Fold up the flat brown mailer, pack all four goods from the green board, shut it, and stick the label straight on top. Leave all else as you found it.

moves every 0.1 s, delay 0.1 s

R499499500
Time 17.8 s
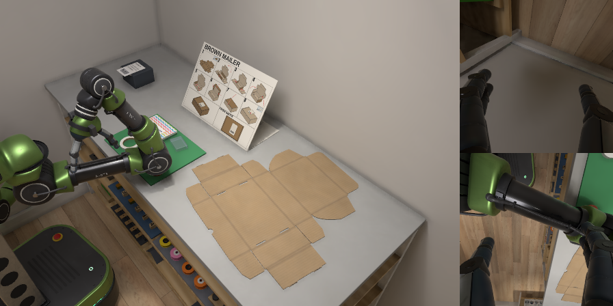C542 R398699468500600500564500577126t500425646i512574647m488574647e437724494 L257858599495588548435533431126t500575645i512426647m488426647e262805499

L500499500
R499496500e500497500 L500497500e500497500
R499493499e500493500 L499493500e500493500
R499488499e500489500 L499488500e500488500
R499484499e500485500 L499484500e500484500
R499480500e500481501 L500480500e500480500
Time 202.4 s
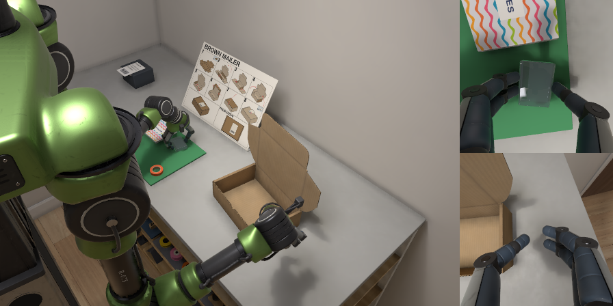C542 R545717411549582529551500414019t500481645i512518646m488518647e451699348 L451749541491598515588501547045t500530645i512468646m488468646e398699449

hold
L501490498
L504477497
L511459491500503499500
L519447484500507500500
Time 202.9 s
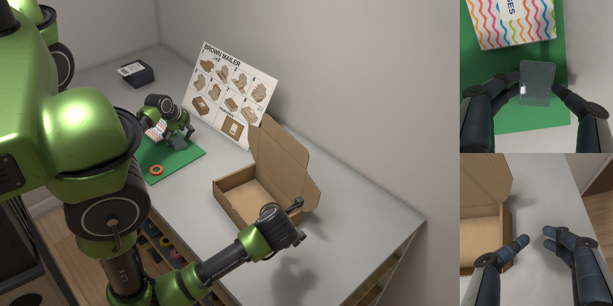C542 R545717411549582529551500414019t500481645i512518646m488518647e451699348 L452744540492598515589500546045t500531645i512469647m488469647e398699449

L528451474500516500500
L534462467500524500500
L536476463500530500500
L536485462500533500500
L535490463500534500500
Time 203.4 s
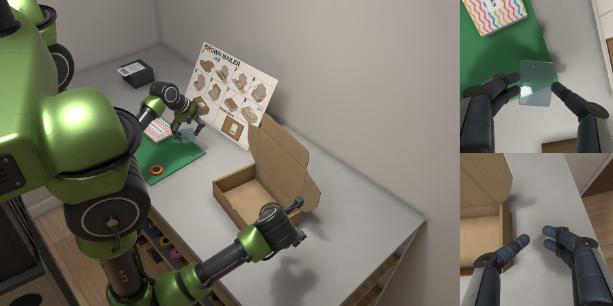C542 R545717411549582529551500414019t500481645i512518646m488518647e451699348 L466729528497598518599500516045t500531645i512469647m488469647e400699449

L535492463499534499500
L535492464499534499500
L535493463499534499500
L536493462499534500500
L539493460499534500500
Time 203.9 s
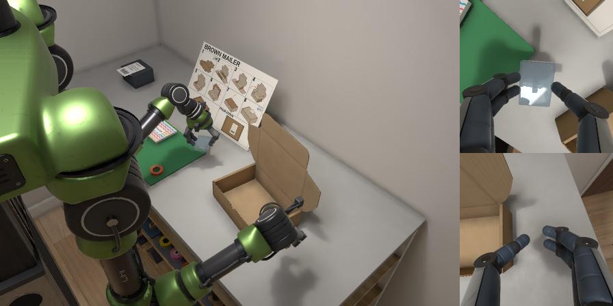C542 R545717411549582529551500414019t500481645i512518646m488518647e451699348 L480727513505598517595500469045t500531645i512469647m488469647e403699451

L543494455499534500500
L547495449499534499500
L552496443500531499500
L555497438500529499500
L557499435499526500500
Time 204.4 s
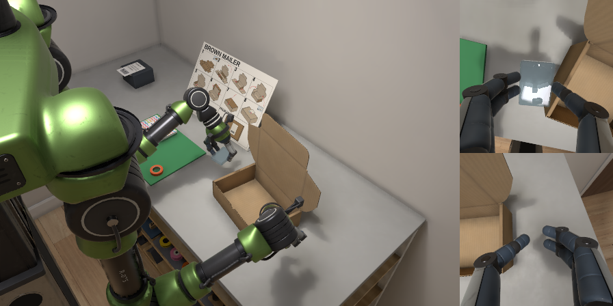C542 R545717411549582529551500414019t500481645i512518646m488518647e451699348 L500725493512598513572501430045t500531645i512469647m488469647e412697453

L556503436499524500500
L545518448499518500500
L531536463499512499500
L516552480499507499500
R498499500 L506558491
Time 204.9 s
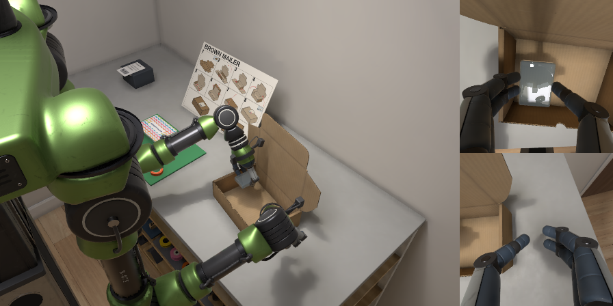C542 R546717410549582529551500414019t500481645i512518646m488518647e451699348 L517734473514599509552500415045t500531645i512469647m488469647e421695452

L501551498
L498540500
L498526501
L498516500
L499508500
